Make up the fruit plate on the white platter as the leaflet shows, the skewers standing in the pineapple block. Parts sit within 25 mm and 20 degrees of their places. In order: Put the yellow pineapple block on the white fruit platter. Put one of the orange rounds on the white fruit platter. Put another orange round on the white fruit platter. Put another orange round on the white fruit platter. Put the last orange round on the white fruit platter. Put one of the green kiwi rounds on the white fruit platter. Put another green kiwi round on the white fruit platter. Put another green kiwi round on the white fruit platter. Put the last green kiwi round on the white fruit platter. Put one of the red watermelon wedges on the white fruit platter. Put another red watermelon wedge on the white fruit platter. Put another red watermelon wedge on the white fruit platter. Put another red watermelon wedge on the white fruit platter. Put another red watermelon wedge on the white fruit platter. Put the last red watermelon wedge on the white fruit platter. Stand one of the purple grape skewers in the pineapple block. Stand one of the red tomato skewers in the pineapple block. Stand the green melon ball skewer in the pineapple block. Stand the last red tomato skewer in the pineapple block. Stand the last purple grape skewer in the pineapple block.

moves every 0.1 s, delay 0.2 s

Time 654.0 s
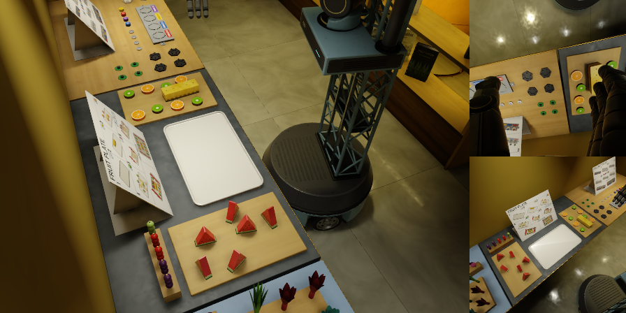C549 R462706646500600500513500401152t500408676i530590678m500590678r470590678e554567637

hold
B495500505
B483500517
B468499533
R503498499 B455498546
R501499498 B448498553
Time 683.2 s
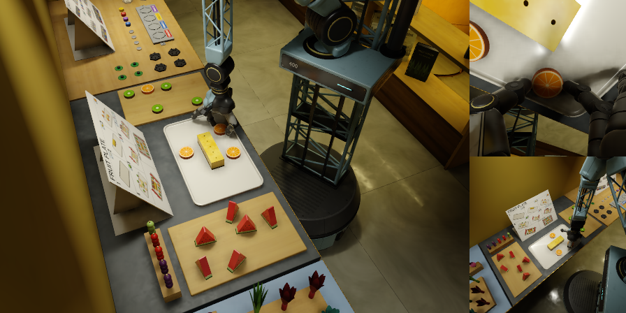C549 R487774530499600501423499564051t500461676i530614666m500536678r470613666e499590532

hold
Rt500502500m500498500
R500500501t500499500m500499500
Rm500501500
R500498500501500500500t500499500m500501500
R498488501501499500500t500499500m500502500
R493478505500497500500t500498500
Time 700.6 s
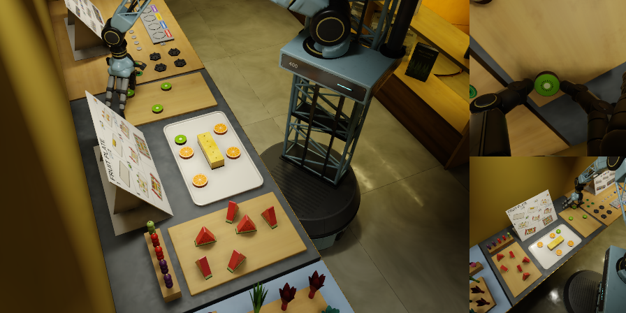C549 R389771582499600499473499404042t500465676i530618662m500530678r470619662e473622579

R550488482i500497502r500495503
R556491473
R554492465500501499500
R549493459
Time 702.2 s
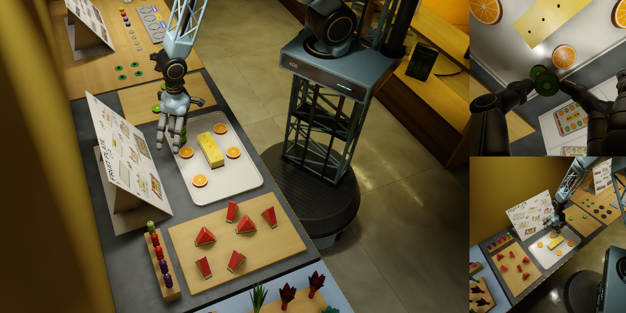C549 R452756507499600499472499404042t500465676i530613666m500530678r470613665e502586534

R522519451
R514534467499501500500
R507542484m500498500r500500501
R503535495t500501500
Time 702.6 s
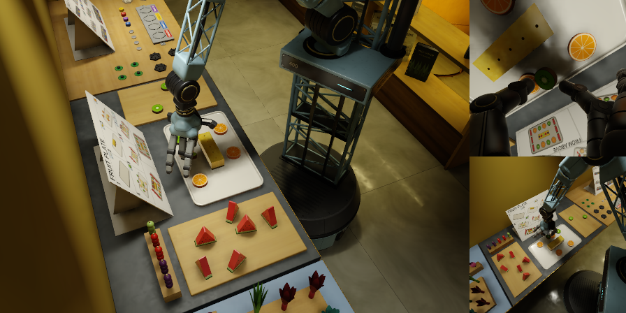C549 R462761484499600499472499404038t500467675i530613666m500528677r470613665e507588517

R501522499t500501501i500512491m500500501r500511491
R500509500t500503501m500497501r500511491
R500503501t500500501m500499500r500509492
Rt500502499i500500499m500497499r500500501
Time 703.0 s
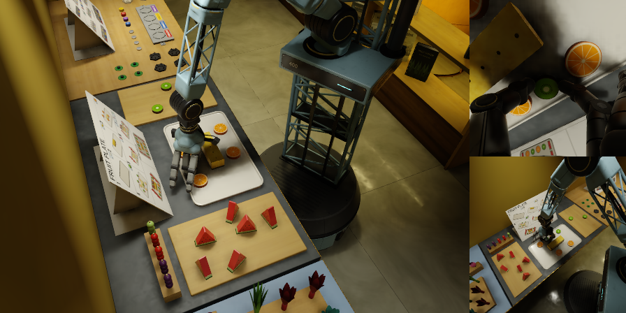C549 R463774482500600499471498404038t500467676i530619662m500528678r470618663e501598510

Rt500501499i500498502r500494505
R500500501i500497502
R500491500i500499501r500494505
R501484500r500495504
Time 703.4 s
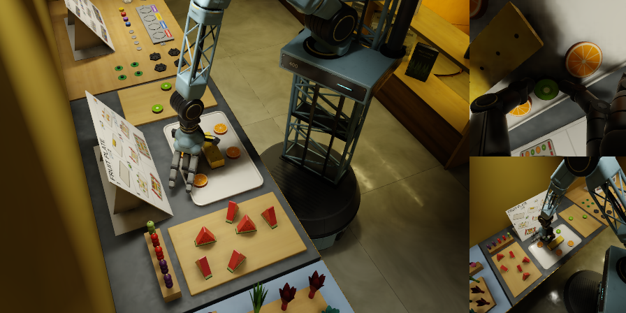C549 R463774482499600498471498404038t500467675i530619662m500528678r470620661e501598510

R505491500
R507506499
R505513498
R502510499
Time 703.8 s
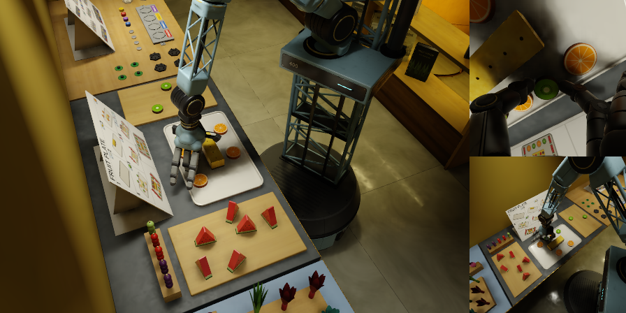C549 R465770482499600498471498404038t500466675i530618663m500528678r470615665e503595511

R500505500
hold
R500501501
hold
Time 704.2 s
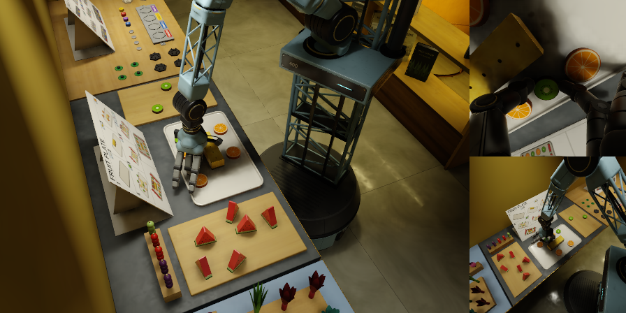C549 R466774481499600498471498404038t500466675i530618663m500528677r470614665e502598509

Rm500498500
Rt500501500m500499500
R500500500t500499500m500501500
hold
R500498501t500498500m500501500
R499488502t500498500m500501500
R498476505t500496500m500503500
R493469520500499500500t500493500i500503498m500509500r500504497
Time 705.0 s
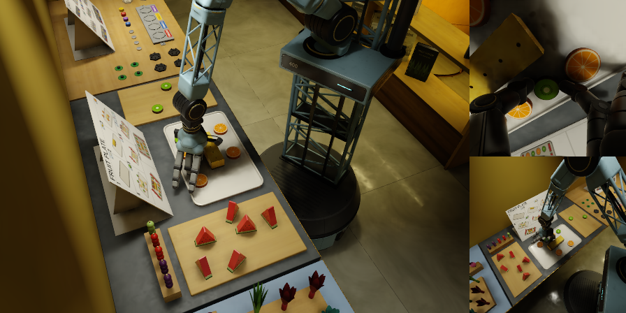C549 R466773481499600498471498404041t500465675i530618663m500529678r470614665e502598509

R488471537t500495500i500504496r500507494
R482479550i500505496r500508493
R481488555500499499500i500505496r500507494e493490538
R480495557e490495537
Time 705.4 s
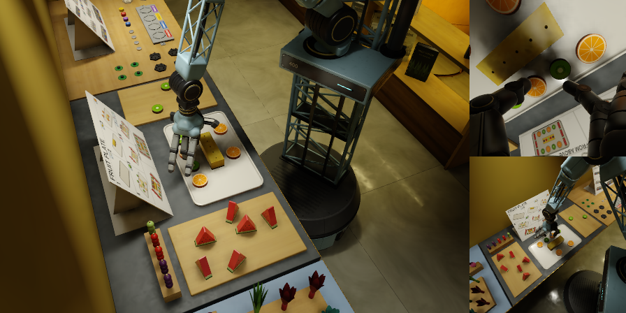C549 R462761493499600498472498404053t500460675i530619662m500537678r470618662e506589519

R480499558501499500500i500504496e488499538
R480501558501498500500r500501499e487501539
R480502557500498500500e488503539
R480503557500498500500
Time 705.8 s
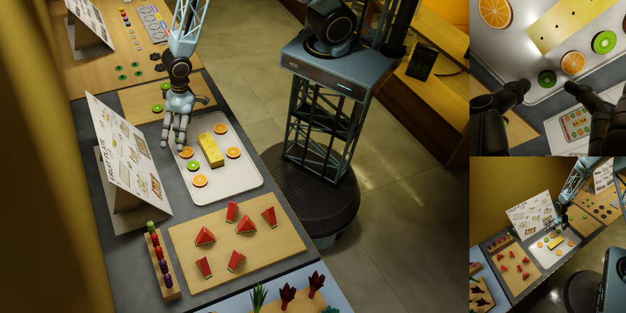C549 R453759518499600498474498403055t500460675i530623658m500538678r470624657e502586536

R480503558
R480503558500499500500
R480503557500498500500
R480503557
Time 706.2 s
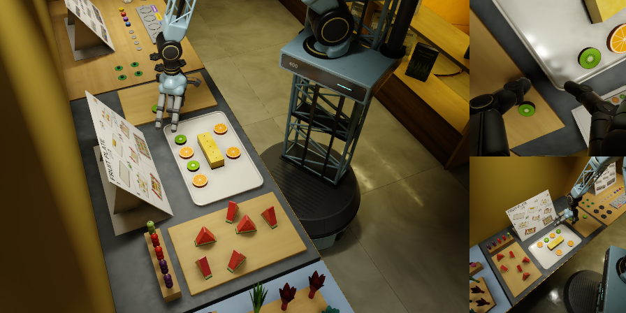C549 R445760543500600498477498403055t500460675i530624657m500538678r470624657e497588554

R480503557501499501500
R481505557501499500500
R480506557500498500500
R481508554
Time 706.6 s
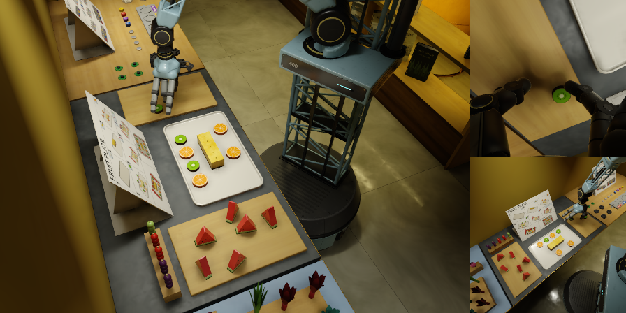C549 R436762568500600498480498402055t500460675i530624657m500538678r470624657e494591572

R483509549
R488511535
R492511522
R496507510501499501500
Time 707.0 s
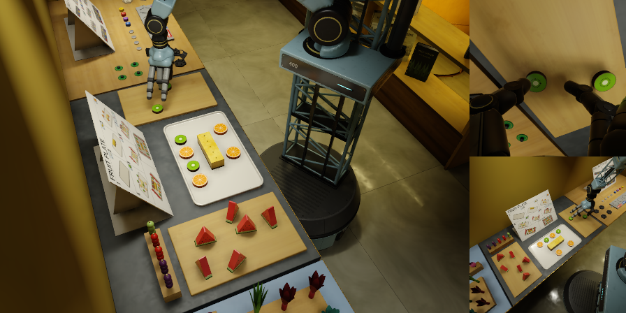C549 R428765591500600498481498402055t500460675i530624657m500538678r470624657e491598588

hold
hold
R501505500t500501500m500499500
R501511500t500504500m500496500
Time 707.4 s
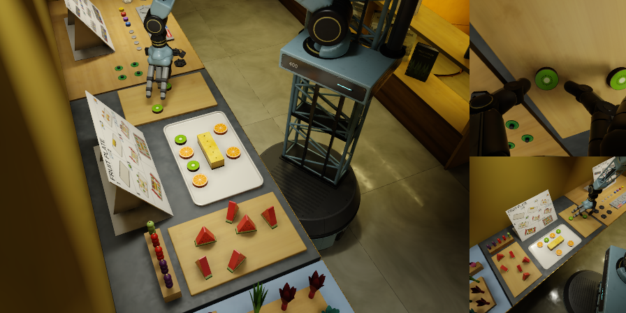C549 R427768594500600498482498402055t500460675i530624657m500538678r470624657e489601592

R501512500
R500508500m500496500
R500504500t500504500m500496500
Rt500504500m500496500
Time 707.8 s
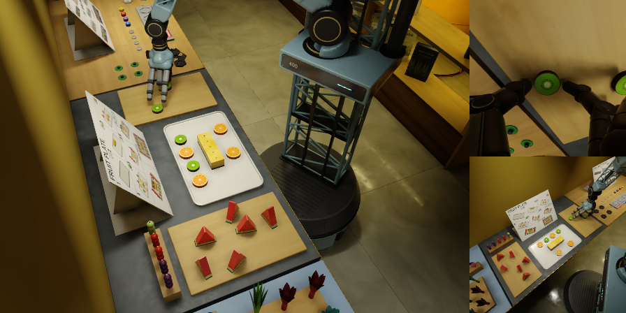C549 R427772595500600498482498402049t500462675i530624657m500535678r470624657e487603592

Rm500496500
R500499499t500504500m500496500
Rt500501500i500499501m500498500r500499501
R501497499i500495504m500497499r500495504
R507491494t500502500i500494505m500496499r500494505
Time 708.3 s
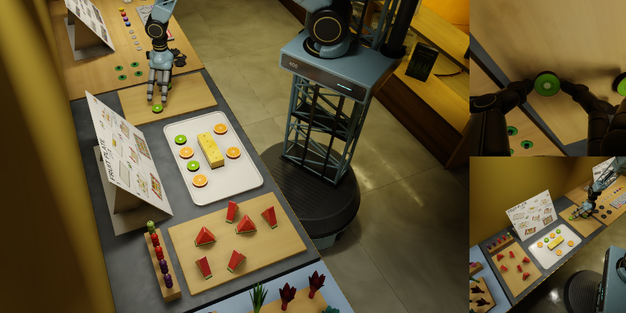C549 R427772595500600499482499402043t500465675i530624657m500532678r470624657e487604592

R514484487500501500500i500493505r500493505
R527482475i500495504r500495504
R538484465i500495504r500495504
R544486459
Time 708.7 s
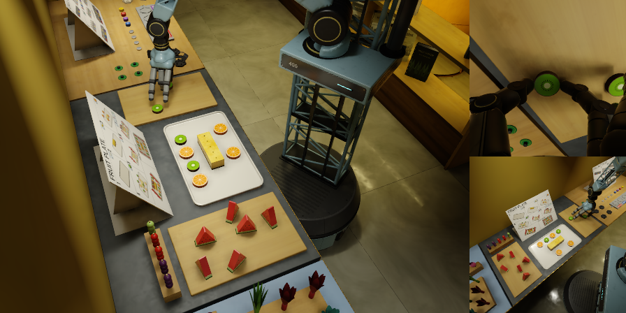C549 R430769592499600499481498402042t500465676i530619661m500531678r470619661e490600590

R546488457500501499500i500497502r500497503
R546490457
R546491457500501499500
R545491455
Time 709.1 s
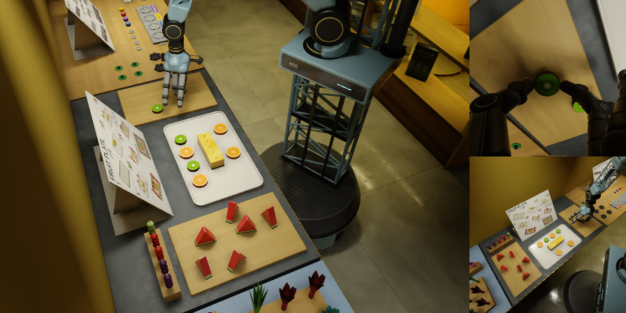C549 R448762575499600499481499402042t500466676i530614665m500531678r470615665e497588578

R543490454499501499500i500500501r500501499
R541490452499502499500
R539491452
R536491450500501500500i500499500r500499500
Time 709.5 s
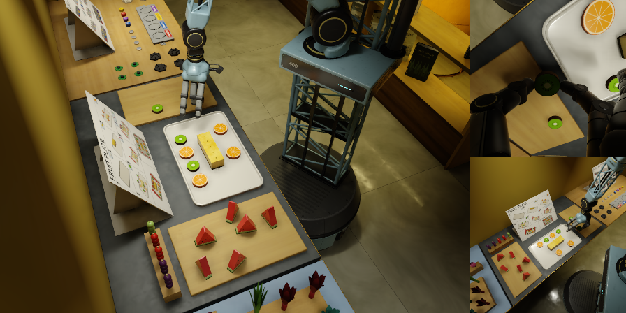C549 R467758555499600499479498402042t500466676i530614665m500531678r470614666e505580563

R534491450i500502498e520489468
R532491448500501499500i500502499e518491476
R530491446i500500499e516493479
R527491446e515494480
